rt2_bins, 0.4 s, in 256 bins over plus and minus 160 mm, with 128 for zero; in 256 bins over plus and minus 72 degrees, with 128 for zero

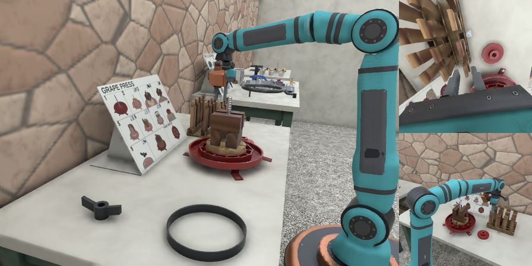R 623 -308 183, 0 0 -100, -99 10 0, 27. Base. Camera 465 961 418, 18 -94 -30, -98 -20 5

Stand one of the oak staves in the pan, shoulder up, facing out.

0 129 128 112 128 128 128 254 128 128 128
